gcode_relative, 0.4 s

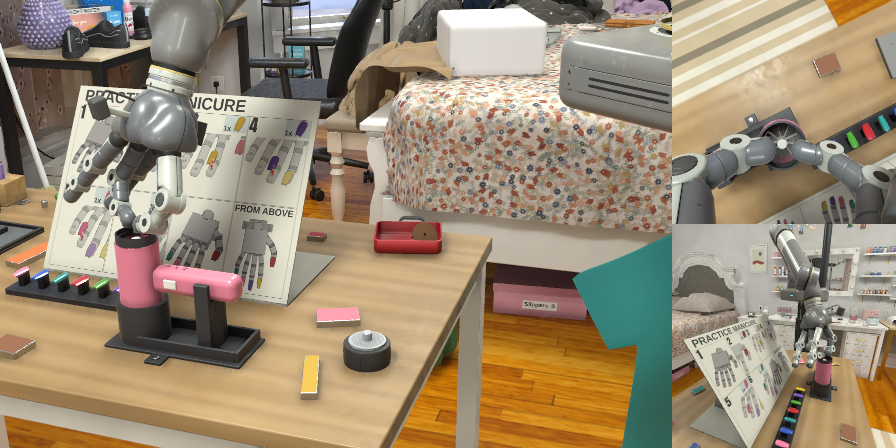R 417 626 158, -6 38 -92, 99 15 0, 14, tips 0 -20 158, 30 122 160, 0 17 160, -30 120 160. Base. Camera -633 968 558, 80 -49 -35, -53 -85 -2

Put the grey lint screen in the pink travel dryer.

G91 G1 X-5.3 Y-6.1 Z15.9 A0.0 B0.0 C0.7 S15.9
M100 (thumb) 0.0 -2.0 0.0
M100 (index) 0.0 0.7 -0.9
M100 (middle) 0.0 2.3 0.1
M100 (ring) 0.0 1.3 -0.6
